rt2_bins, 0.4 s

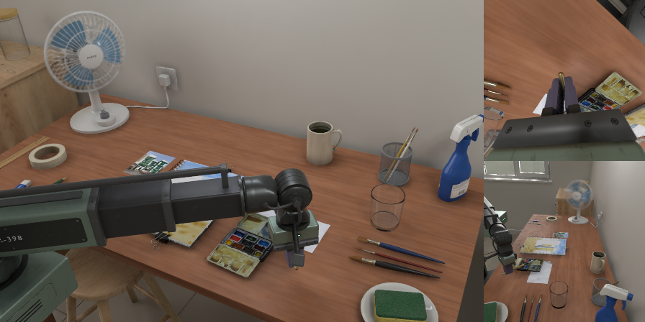R 413 -511 66, 0 0 -100, -65 76 0, 7. Camera -287 -833 839, 71 44 -56, 49 -87 -6

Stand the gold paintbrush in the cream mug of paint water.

0 128 128 160 128 128 128 242
